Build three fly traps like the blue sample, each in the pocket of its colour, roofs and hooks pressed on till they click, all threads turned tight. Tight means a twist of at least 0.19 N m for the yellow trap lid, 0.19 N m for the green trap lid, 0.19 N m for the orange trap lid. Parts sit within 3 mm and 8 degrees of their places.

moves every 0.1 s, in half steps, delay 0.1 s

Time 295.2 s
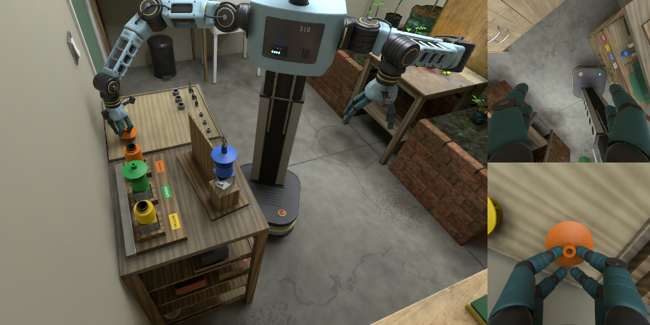C547 R384707477500600500578500437016t518485632i519517631m481510631r481490631e423609528 L604639428500600500402500520112t519566631i519434631m481434631r481566631e668602465

Rt500506498i500494498m500495498r500505498
Rt500513494i500482493m500484491r500516491
Rt500519491i500472487m500476484r500525484
Ri500472486m500476484r500524484
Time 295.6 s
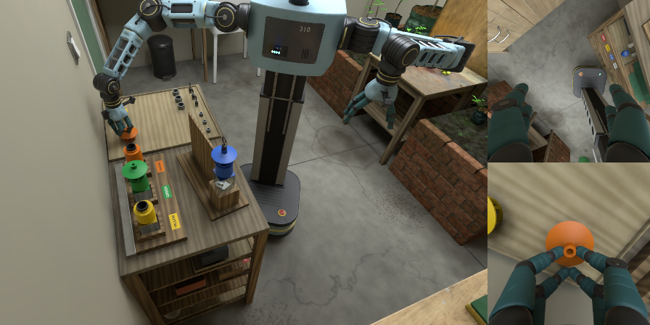C547 R384707477500600500578500437013t518487631i519516631m481506631r481494631e423609528 L604639428500600500402500520112t519566631i519434631m481434631r481566631e668602465

hold
Rt500511495i500481491m500484491r500516490
Rt500508497i500486494m500489494r500511494
hold
R502494501
R505476498
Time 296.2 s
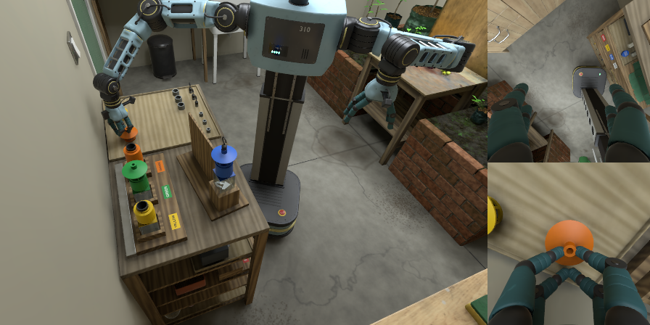C547 R384707477500600500578500437012t518488630i519516631m481505630r481494630e423609528 L604639428500600500402500520112t519566631i519434631m481434631r481566631e668602465

R512452492
R525424476
R542406457
R553396435t500511496i500482492m500485492r500515492
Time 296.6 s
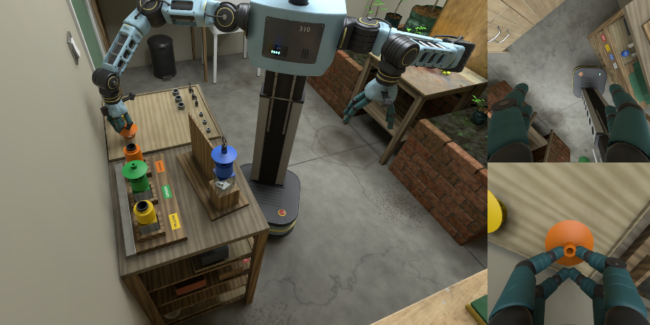C547 R386699475500600500577500437012t518488630i519516631m481505630r481494630e423605529 L603639428500600500402500520112t519566631i519434631m481434631r481566631e668602465

R560396423t500513494i500479490m500483490r500518490
R562398413t500515493i500476488m500480488r500521488
R561402406t500517493i500474487m500477486r500523486
R556406400t500518491i500471484m500475483r500526483
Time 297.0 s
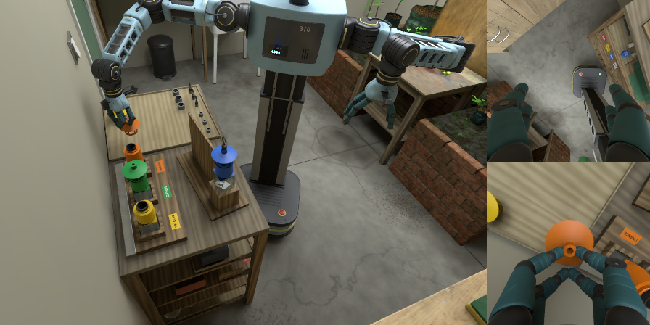C547 R395684463500600500578500437011t518488630i519515630m481505630r481495630e423602530 L604639428500600500402500520112t519566631i519434631m481434631r481566631e668602464

R552408396t500519491i500470483m500474483r500527482
R546412389
R543420386e510570398
R537434390e516556388
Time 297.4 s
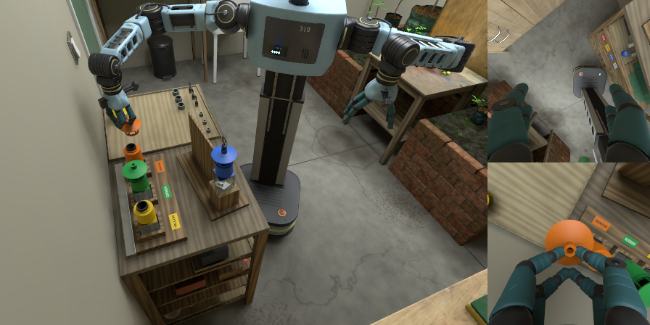C547 R402670446500600500578500437010t518489630i519515630m481505630r481495630e423611522 L604639428500600500402500520112t519566631i519434631m481434631r481566631e668602465

R530452400e522542390
R522474420
R515494443
R510512465
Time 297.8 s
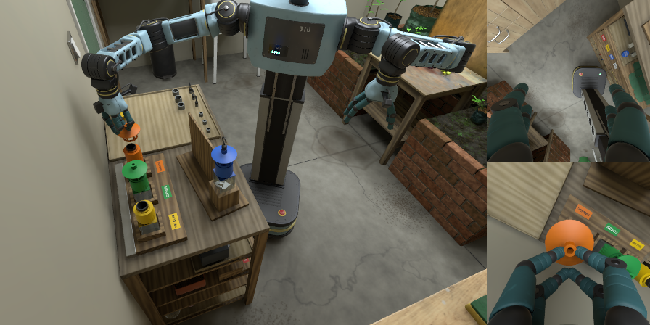C547 R406663431500600500577500437010t518489630i519515630m481505630r481495630e425619506 L604639427500600500402500520112t519566631i519434631m481434631r481566631e668602465

R506522481t500516492i500472485m500477485r500523485
R504524491t500510496i500481492m500485492r500515492
R502522496t500507498i500485494m500489495r500511495
hold
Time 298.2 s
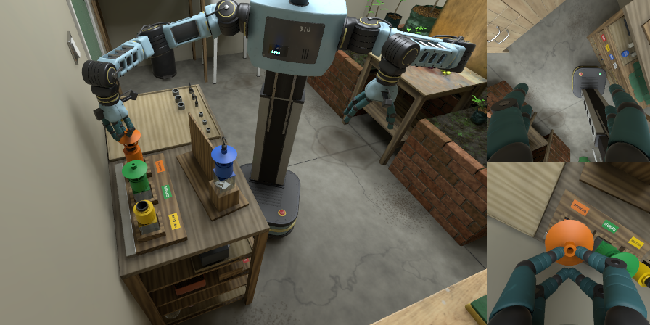C547 R407666428500600500578500437011t518488630i519515630m481505630r481495630e427621501 L604639428500600500402500520112t519566631i519434631m481434631r481566631e668602465

Rt500508497r500512494
hold
hold
hold
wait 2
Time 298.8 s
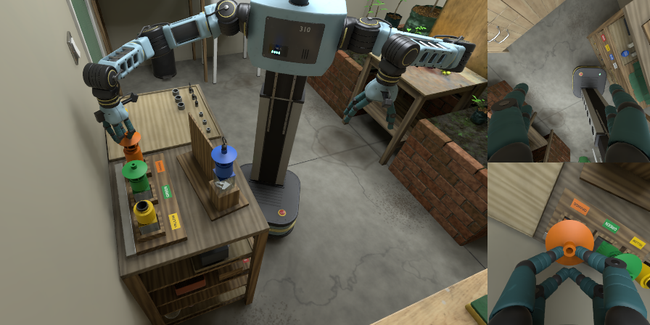C547 R407668427500600500578500437012t518487631i519515630m481506630r481494630e427621501 L604639428500600500402500520112t519566631i519434631m481434631r481566631e668602465

R498500504
R498502504
R497506503
R498510504
R501512503
R501514503
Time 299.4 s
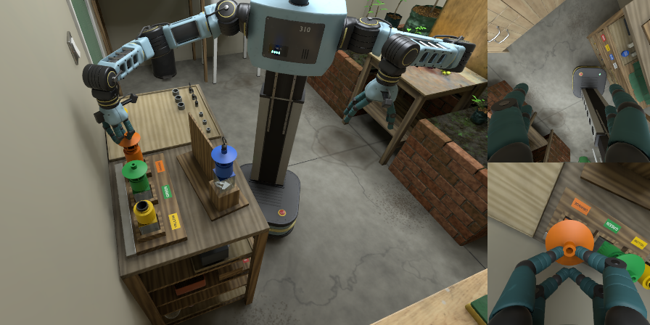C547 R406669428500600500578500437012t518487631i519515630m481506630r481494630e427621501 L604639428500600500402500520112t519566631i519434631m481434631r481566631e668602465

R501512503
R501510503
R501508503
R502508501
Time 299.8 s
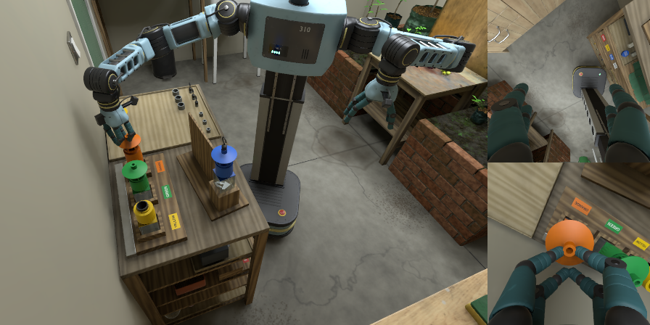C547 R406671428500600500578500437012t518487631i519515630m481506630r481494630e427622501 L604639428500600500402500520112t519566631i519434631m481434631r481566631e668602465

R502508501
R502508501
R501508503
R501510503
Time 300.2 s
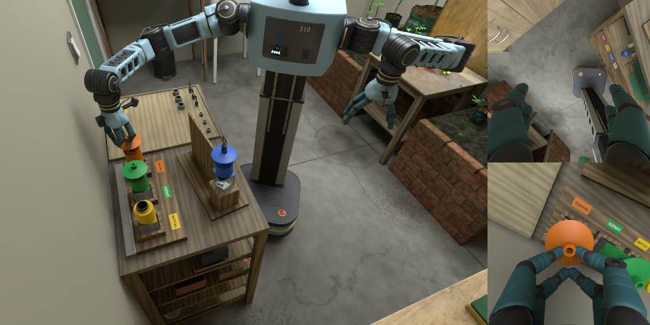C547 R406672428500600500578500437012t518487631i519515630m481506630r481494630e427622501 L604639428500600500402500520112t519566631i519434631m481434631r481566631e668602465

R501498503t500511495i500481491m500484491r500516491
Rt500513495i500479490m500482490r500518490
hold
hold
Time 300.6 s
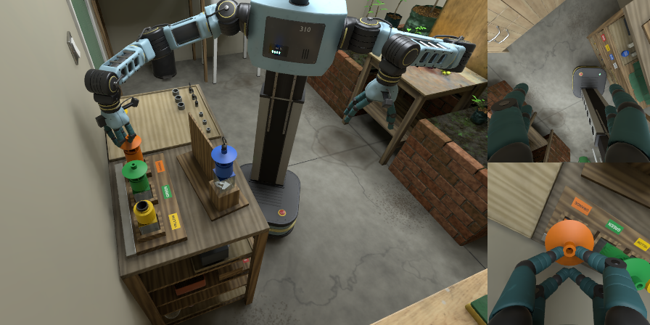C547 R407672428500600500578500437011t518488631i519515630m481505630r481495630e428622501 L604639428500600500402500520112t519566631i519434631m481434631r481566631e668602465

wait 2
Rt500510496i500483493m500486493r500514493
R502502501t500508497i500485494m500489494r500512494
R502506501
R501508503
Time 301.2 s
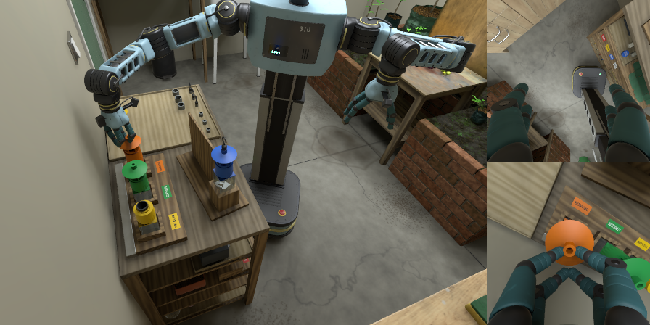C547 R406672428500600500578500437011t518488631i519515630m481506630r481494630e427622501 L604639428500600500402500520112t519566631i519434631m481434631r481566631e668602465

R501512503t500511496i500482492m500485492r500515492
R501514503t500513494i500479490m500482490r500518490
R501518503t500515493i500476488m500480488r500521488
R501520503t500516493i500474486m500477486r500523486
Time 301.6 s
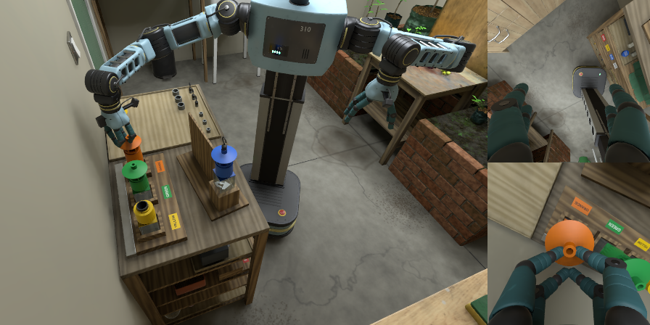C547 R407672428500600500578500437011t518488630i519515630m481505630r481495630e428623501 L604639428500600500402500520112t519566631i519434631m481434631r481566631e668602465

R499522502t500518491i500471484m500475483r500526483
R499526502t500520490m500473482r500527482
R500528500
R499530502
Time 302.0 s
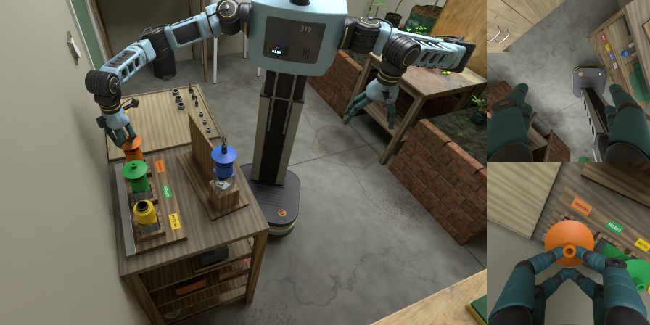C547 R407673428500600500577500437010t518488630i519514630m481505630r481495630e428623501 L604639428500600500402500520112t519566631i519434631m481434631r481566631e668602465

R497502501
hold
hold
hold
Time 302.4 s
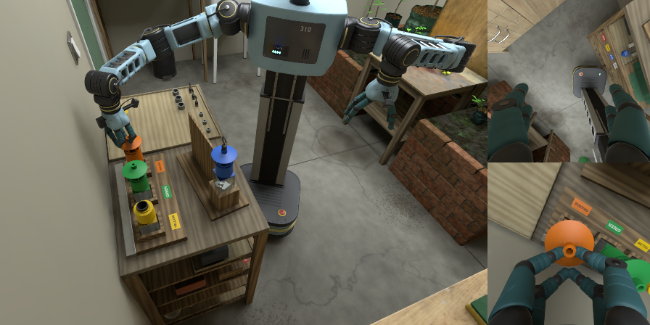C547 R407673427500600501578500437010t518488630i519514630m481505630r481495630e428623500 L604639427500600500402500520112t519566631i519434631m481434631r481566631e668602464

hold
hold
R503500503t500510496i500485494m500486492r500514492
Rt501500500i500499500m500499500r500501500
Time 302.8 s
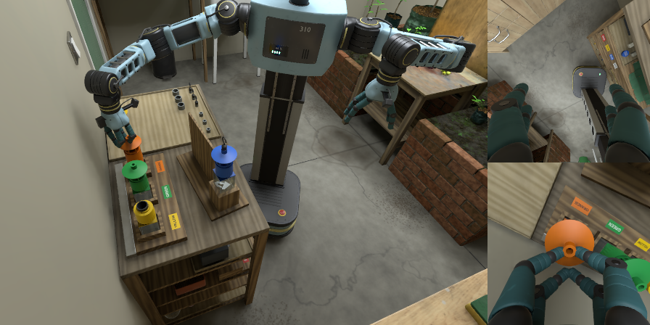C547 R407673427500600500578500437010t518488629i519514630m481505630r481495630e428623501 L604639428500600500402500520112t519566631i519434631m481434631r481566631e668602465

Rt500498500i500502500m500502500r500498500
R501500503t500496500i500504500m500504500r500496500
hold
hold
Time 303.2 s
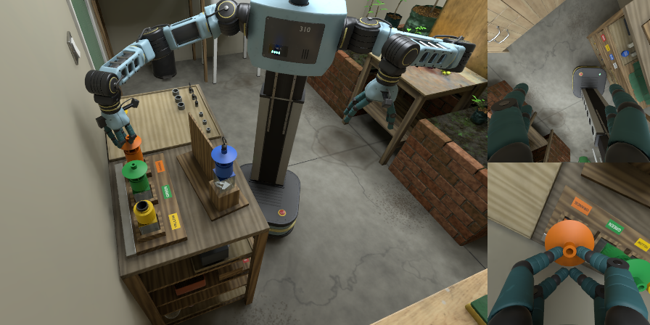C547 R407673428500600500578500437017t518485630i519518630m481508630r481492630e428623501 L604639428500600500402500520112t519566631i519434631m481434631r481566631e668602465

Ri500501500m500507500r500492500
R501494503t500499501i500498501m500508501r500492501
R501476503500498500500i500499501m500507501r500493501
R500456506500496500500t500495501i500503501m500508501r500492501
R496448524500488500500r500494500
